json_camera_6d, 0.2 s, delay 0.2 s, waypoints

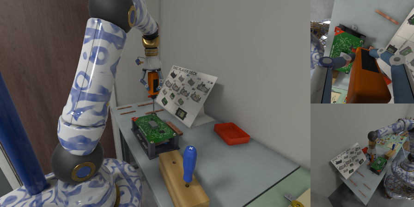R -10 -78 719, 4 91 42, 93 -19 31, 38, tips 0 -24 145, 30 9 146, -21 15 145. Base. Camera 437, 0 -92 -40
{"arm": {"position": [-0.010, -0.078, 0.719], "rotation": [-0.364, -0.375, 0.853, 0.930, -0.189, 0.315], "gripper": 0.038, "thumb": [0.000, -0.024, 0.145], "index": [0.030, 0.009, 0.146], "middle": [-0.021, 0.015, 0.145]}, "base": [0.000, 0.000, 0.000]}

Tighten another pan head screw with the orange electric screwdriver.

{"arm": {"position": [-0.010, -0.076, 0.720], "rotation": [-0.364, -0.372, 0.854, 0.930, -0.186, 0.316], "gripper": 0.023, "thumb": [0.000, 0.003, 0.130], "index": [-0.011, -0.008, 0.121], "middle": [0.013, -0.005, 0.122]}, "base": [0.000, 0.000, 0.000]}
